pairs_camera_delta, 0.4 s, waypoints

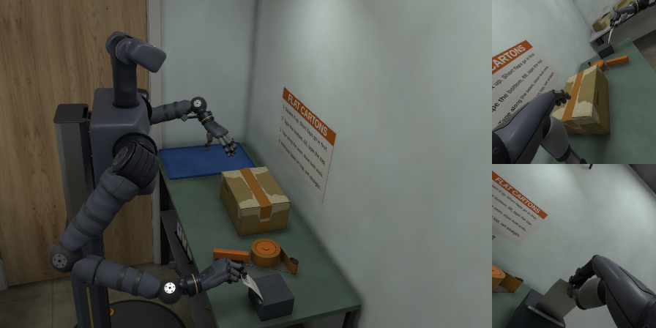R -16 337 1403, 77 34 55, 54 -80 -26, 0, tips 15 42 123, 22 51 126, 4 51 125, -10 43 56, -22 42 51. L -119 -48 1972, 9 93 36, -74 -18 65, 96, tips 15 24 116, 21 -118 117, 4 -118 118, -12 -119 114, -28 -114 95. Base. Camera 1153, 8 -86 -50

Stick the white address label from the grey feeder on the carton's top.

R: position x=-1 y=-10 z=-7 rotation rx=+0.1 ry=+0.2 rz=-0.1 thumb thumb_x=+2 thumb_y=+23 thumb_z=-11 index index_x=-3 index_y=-17 index_z=-9 middle middle_x=+1 middle_y=-13 middle_z=-8 ring ring_x=+0 ring_y=+0 ring_z=+0 little little_x=+1 little_y=-1 little_z=+0 | L: position x=+0 y=+0 z=+0 thumb thumb_x=+0 thumb_y=+0 thumb_z=+0 middle middle_x=+0 middle_y=+0 middle_z=+0 ring ring_x=+0 ring_y=+0 ring_z=+0 little little_x=-1 little_y=-1 little_z=-1
